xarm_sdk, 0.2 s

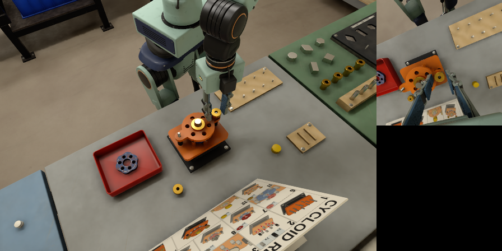R 338 -191 135, 1 0 -100, 38 93 0, 38. Base. Camera 566 -515 682, -39 36 -85, 73 69 -4
arm.set_servo_cartesian([337.7, -191.2, 135.2, 179.7, 0.7, 157.7])
arm.set_gripper_position(236)
base.move(0.0, 0.0, 0.0)

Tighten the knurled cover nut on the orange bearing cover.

arm.set_servo_cartesian([337.7, -191.2, 135.2, 180.2, 0.6, 183.2])
